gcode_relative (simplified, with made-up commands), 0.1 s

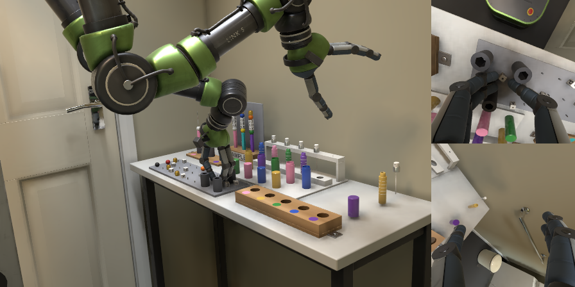R 578 -349 299, 78 -24 -58, 47 -39 79, 126, tips 0 -75 146, 12 74 147, -12 74 147. L 492 29 34, -1 0 -100, -23 97 0, 15, tips 0 17 145, 12 -16 146, -12 -16 146. Base. Camera -174 -952 416, 55 80 -24, 81 -58 -7

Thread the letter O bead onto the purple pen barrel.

T2 G91 G1 X0.0 Y-0.3 Z-1.3 A0.0 B0.0 C0.0 S15.0
